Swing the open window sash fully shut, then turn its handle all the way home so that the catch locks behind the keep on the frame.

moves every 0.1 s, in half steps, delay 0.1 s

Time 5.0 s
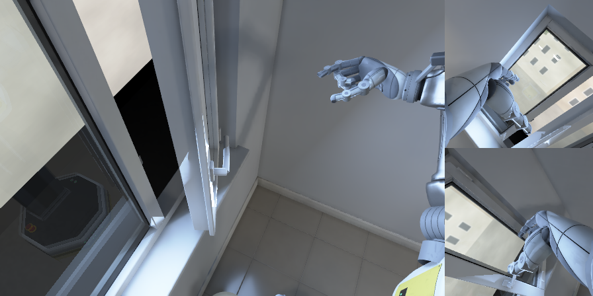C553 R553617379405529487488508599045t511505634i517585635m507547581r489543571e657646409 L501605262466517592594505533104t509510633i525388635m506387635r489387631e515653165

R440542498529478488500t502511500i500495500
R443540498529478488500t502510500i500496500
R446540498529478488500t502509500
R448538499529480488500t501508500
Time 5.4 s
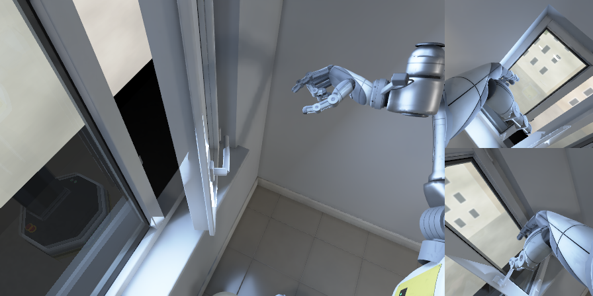C553 R542626379410539480474492596030t513517634i517578636m507547581r489543571e654649411 L501605262466517592594505533104t509510633i525388635m506387635r489387631e515653165

R449536500529480488500t500502500i500493499m500500499
R450536499529478488500t501513497i502482495m500500497r500500497
R453534499529478488500t500501500i499501500m501500500r500500501e472508505
R457532497529480488500t500502500i500502500m500500501r500500501
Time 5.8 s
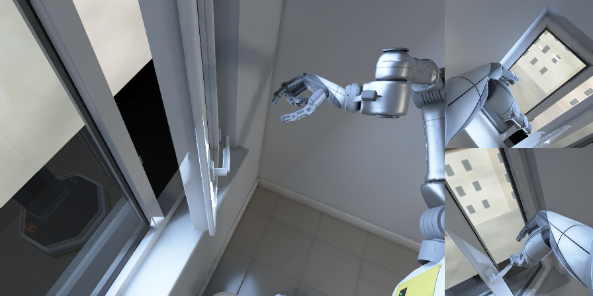C553 R529635379419554476456473586012t515528633i518566633m507547579r489544570e646652413 L501605262466517592594505534104t509510633i525388635m506387635r489387631e515653165

R460530497529480488500t499496501i498511502
R460532497528478490500
R462530498528478490500t500499501
R464528498529480488500
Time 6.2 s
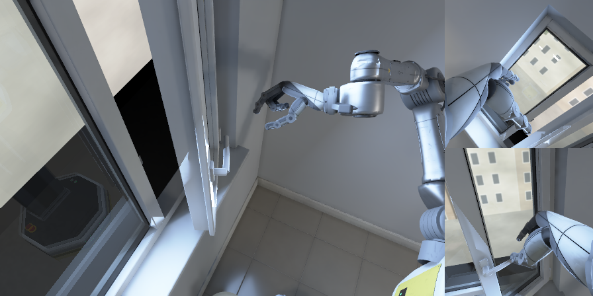C553 R521642378427564476443462573019t514525634i516575635m507547580r489543571e642653413 L501605262466517592594505534104t509510633i525388635m506387635r489387631e515653165

R467528498529480488500
R470528495529478488500
R471526496529478488500
R473524497529480488500
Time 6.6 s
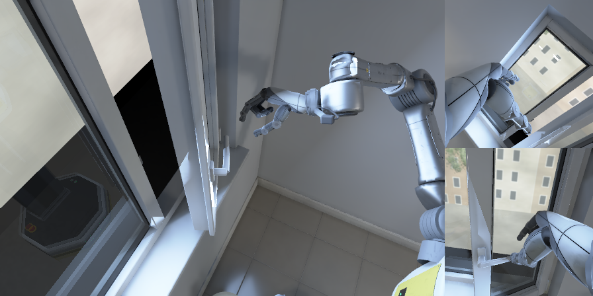C553 R513650378438576481428454551020t514525634i516576635m507547580r489543571e633656414 L501605262466517592594505534104t509510633i525388635m506387635r489387631e515653165

R476524497529480488500
R477524496528478487500
R480522496528478487500
R484520497528480490500
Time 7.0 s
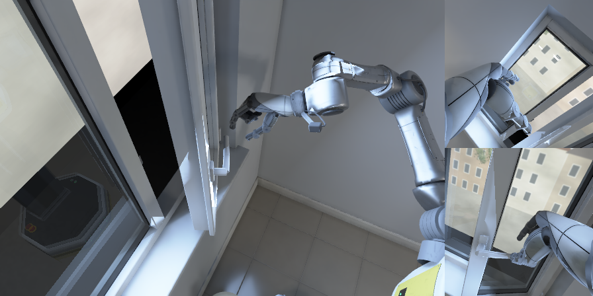C553 R508655378447584488418453532020t514525634i516576635m507547580r489543571e628657414 L501605262466517592594505534104t509510633i525388635m506387635r489387631e515653165

R487518497526480491500
R490516496524484491500
R494512498518486492500
R497508497514490493500
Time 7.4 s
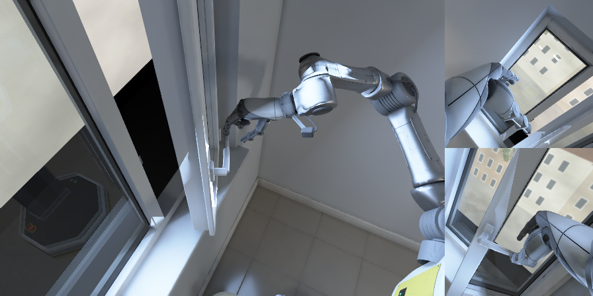C553 R505659378455589498411455511020t514525634i516576635m507547580r489543571e623658413 L501605262466517592594505534104t509510633i525388635m506387635r489387631e515653165

R498506499508494497500
R501502498504498498500
hold
hold
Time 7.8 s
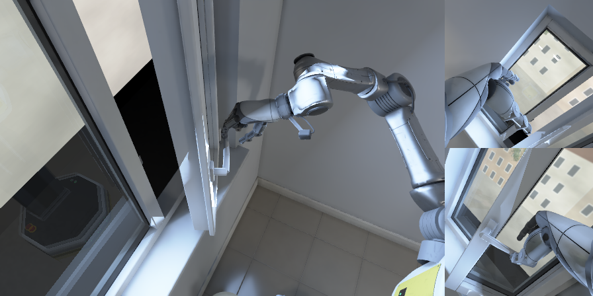C553 R504661378458591502409458504020t514525634i516576635m507547580r489543571e621658413 L501605262466517592594505533104t509510633i525388635m506387635r489387631e515653165

hold
hold
R504496498
hold
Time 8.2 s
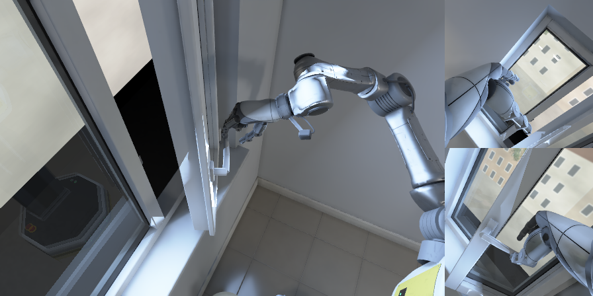C553 R504661378458591502409458504020t514525634i516576635m507547580r489543571e621658413 L501605262466517592594505533104t509510633i525388635m506387635r489387631e515653165

hold
hold
R501504498
R498514499
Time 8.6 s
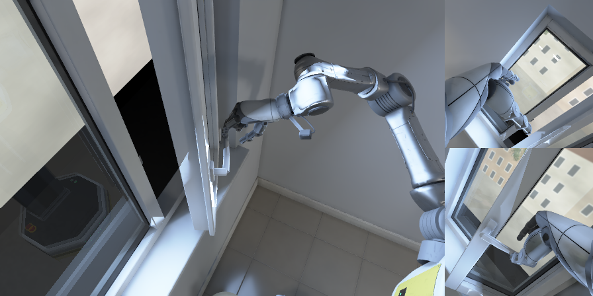C553 R504661378458591502409458504020t514525634i516576635m507547580r489543571e621657413 L501605262466517592594505533104t509510633i525388635m506387635r489387631e515653165

R493524499
R489532501t501503500
R487536499t501507500i500496501
R486536498
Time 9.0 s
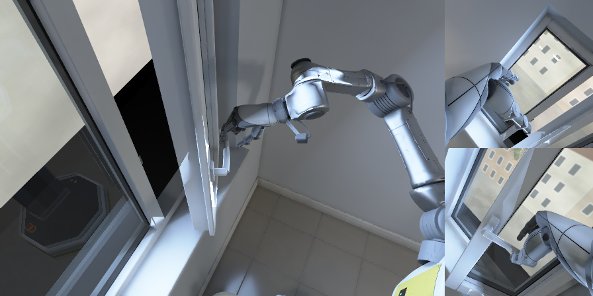C553 R502667378458591502409458504019t515527634i516576635m507547580r489543571e620660413 L501605262466517592594505533104t509510633i525388635m506387635r489387631e515653165

R487532499t501505500i500495500
R490526499t501504500i500494500
R496518499t501504500i501493500
R497512500t501504500i501494500
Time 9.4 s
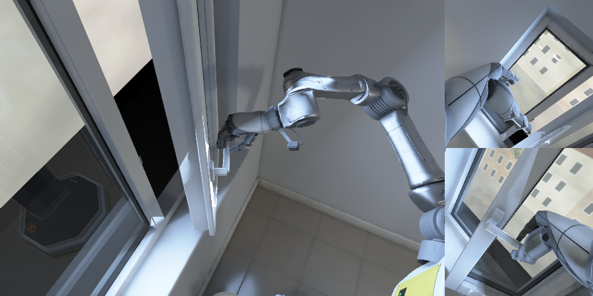C553 R499673378458591502409458504009t516533634i516570636m507547580r489543571e618663414 L501605262466517592594505533104t509510633i525388635m506387635r489387631e515653165

R498508499t501505500i501493500
R498506499t501505500i500493500
Rt501504500i500493500
R501502498t501504500i500498499
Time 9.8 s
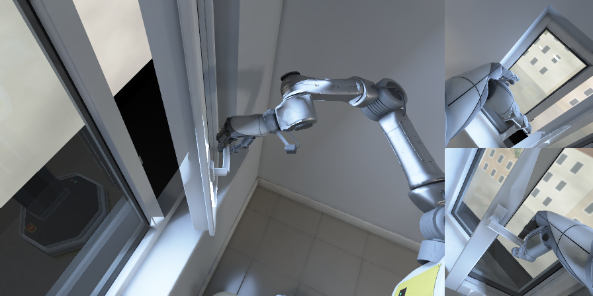C553 R498675378458591502409458504000t517539634i517563637m507547580r489543571e617664414 L501605262466517592594505533104t509510633i525388635m506387635r489387631e515653165

R503502500t501504500
R503502500t501504500
R497498500t500502500i500499500
R489498498500504500500t501509497i502489497m500500499r500500499
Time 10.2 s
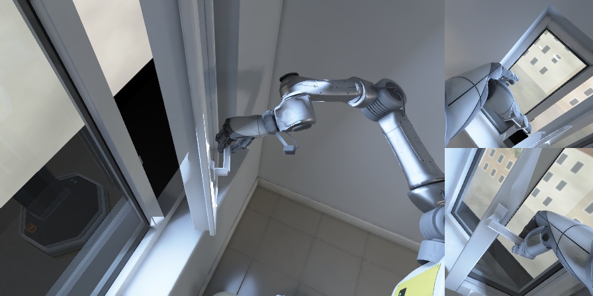C553 R498676378458591502409458504000t517543634i517561635m507547580r489543571e617664414 L501605262466517592594505533104t509510633i525388635m506387635r489387631e515653165

R476498497500510500500t502522490i504476490m500500497r500500497
R466500496500514500500t504535481i507467481m500500497e462486485
R452498497502518501500t505537479i506467480m500500497r500500497
R443496498502520501500t505536479i506467479m500500497r500500497
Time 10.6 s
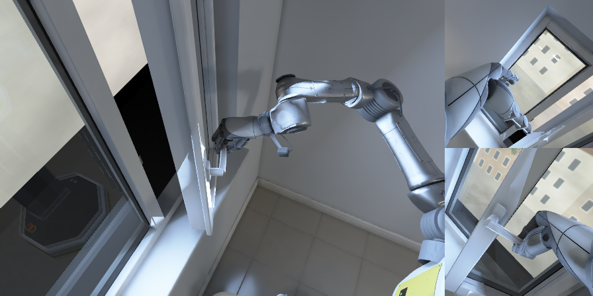C553 R492676378458591505410458510000t518545634i519555634m507547577r489544569e610661411 L501605262466517592594506534104t509510633i525388635m506387635r489387631e515653165

R436496503500524500500t505536479i507468480m500500497r500500497 L501498498
R435496504500526500500t505536480m500500497r500500497
R440496508502526501500t505536480i507468480m500500497r500501497
R447494509502522501500t505536480m500500497r500501497
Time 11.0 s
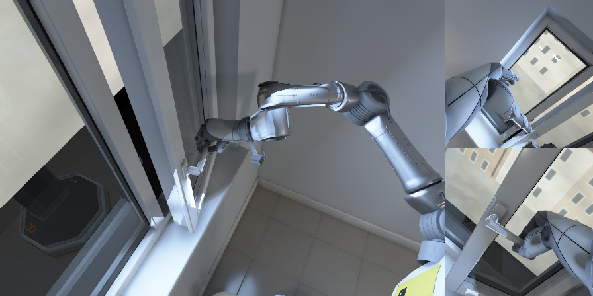C553 R480676379460591511412458524000t518545633i518555634m507547574r489544565e600660406 L501605262466517592594505534104t509510633i525388635m506387635r489387631e515653165

R457496510502518501500t505536480m500500497r500501497
R465496509502516501500t505536480m500500497
R475496507502512501500t505536480m500501497r500501498
R481496507500510503500t505536480
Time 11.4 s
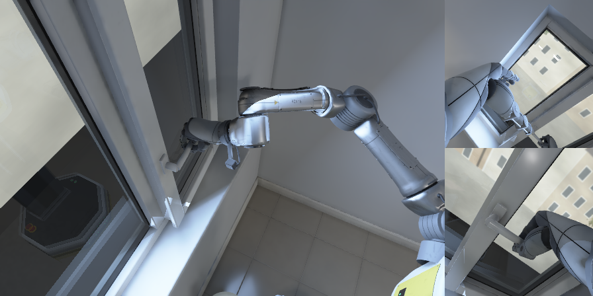C553 R469676381462591517417458536000t518545633i518555634m507547570r489545562e588658399 L501605262466517592594505534104t509510633i525388635m506387635r489387631e515653165

R488496505499508502500t505536480r500502499
R490496505500506500500t505536480
R493496505t505536480
R493496505500502500500t505536480
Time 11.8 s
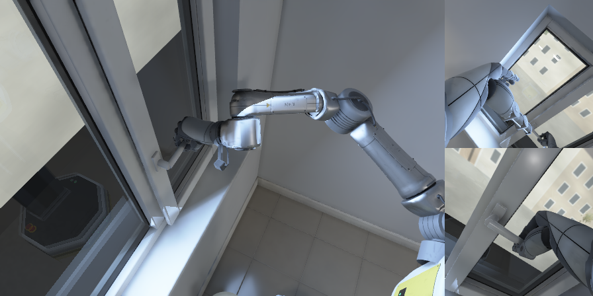C553 R466676382462591519419458540000t518545633i518555634m507548568r489547560e585657397 L501605262466517592594505534104t509510633i525388635m506387635r489387631e515653165

R495496506t505536480
R495496506t505536480
R496496505t505536480
R498496506t505536480
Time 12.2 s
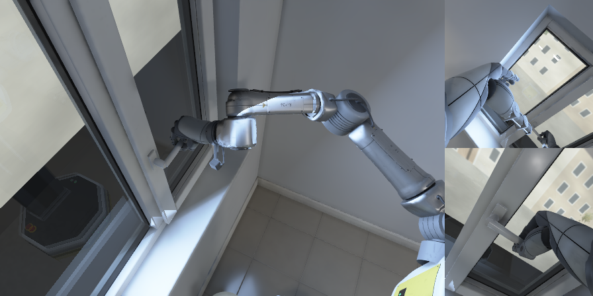C553 R464676383462591519419458541000t518545633i518554634m507548568r489547560e584658396 L501605262466517592594505534104t509510633i525388635m506387635r489387631e515653165

R498496506t505537480
Rt505537479i507469481
Rt505538479
Rt505538479
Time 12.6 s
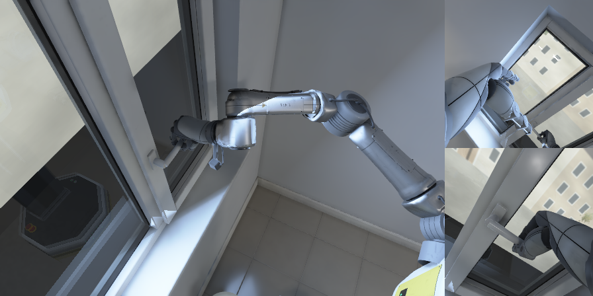C553 R463676383462590519419457541000t517544634i518553633m507548568r489547560e583658395 L501605262466517593594505533104t509510633i525388635m506387635r489387631e515653165

Rt505538479
R498502506493500505500t505538479
R493508508485500508500t505538479
R491516508478500510500t505538479
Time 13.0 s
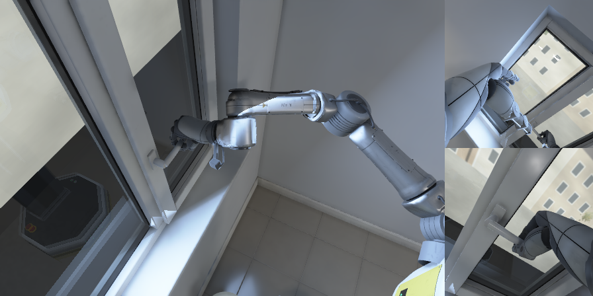C553 R463676383459590515421457543000t517544634i519553633m507548568r489547560e584659397 L502605262466517593594506533104t509510633i525388635m506387635r489387631e515653165

R488522508471500512500t505538479
R489528504467500513500t505538479i507469480
R490538502464500516500t505538479
R489550498461500517500t505539479
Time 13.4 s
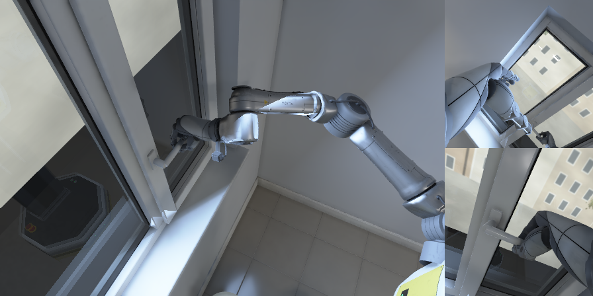C553 R462678382450587498425458551000t517542634i519552633m507549566r489548560e586665400 L502605261466517593594506533104t509510633i525388635m506387635r489387631e515653165

R486554495459500517500t505539479m500500501r500499500
R484552491459500517500t505539479
R484550488460500518500t505540479
R483548483459500520500t505540479
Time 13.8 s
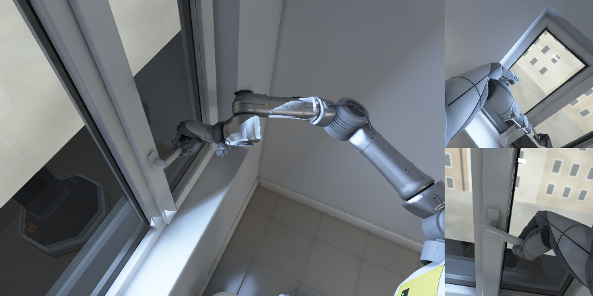C553 R461682380442579480429462559000t517542634i519551633m507549566r489547560e588672402 L502605262466517593594506533104t509510633i525388635m506387635r489387631e515653165

R482546478457500518500t505540479
R481544476457500518500t505540479
R483542471459500520500t505540479
R481540467459500520500t508539479i506472481
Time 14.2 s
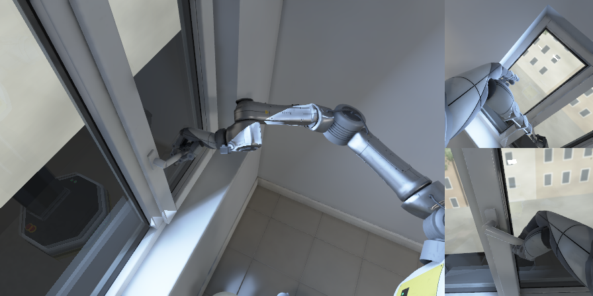C553 R459687377432561460434470568000t517542634i519551633m507549566r489547560e591684405 L502605263466517592594506533104t509510633i525388635m506387635r489387631e515653165

R481536464457500518500t508538479i506473481
R481532462459500520500t508536480i506474482
R480530456459500520500t508535480i506476483
R479526455459500520500t507533482i506478485
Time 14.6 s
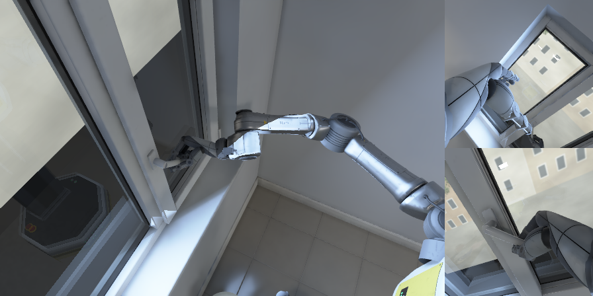C553 R457690373426544449436479574000t517542634i519551632m507549566r489547560e591692405 L502605263466517592594506533104t509510633i525388635m506387635r489387631e515653165

R479520452459500520500t506527486i505482489
R478516449459500520500t506526486i505483489
R477512448457498521500t505524487i505485490
R478508446457498521500t504518491i504490494
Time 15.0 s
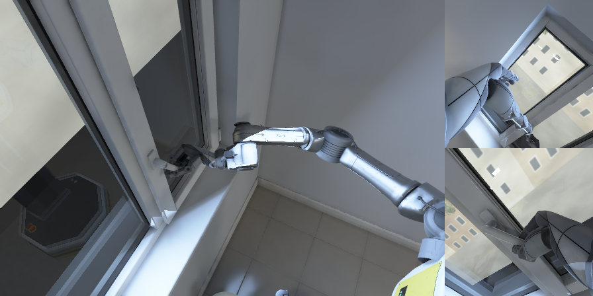C553 R455692368422517440438492578000t517543632i519553632m507549566r489547560e589708402 L502605264466518592594506533104t509510633i525388635m506387635r489387631e515653165

R479504445460500521500t503513494i503494497
R481500446464500519500t502512494i502494497
R481496449467500516500t502510495i497496498
R484494451471500515500t501504498i498501500
